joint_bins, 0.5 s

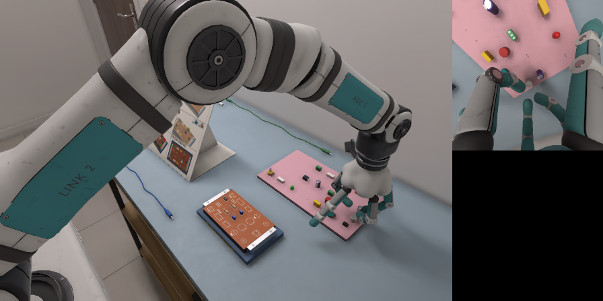R joints 12 51 75 0 54 79, 694 -134 848, -1 0 -100, -1 -100 0, 23, tips 0 -19 133, 111 -36 131, 11 16 133, -11 16 133, -113 -37 129. Torso joints 653. Base. Camera 195 -317 1403, 47 64 -61, 77 -63 -7

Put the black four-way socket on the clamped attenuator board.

129 129 127 129 127 128 36 128 128 128 128 128 128 128 128 128 128 128 128 128 128 128 128 128 128 128
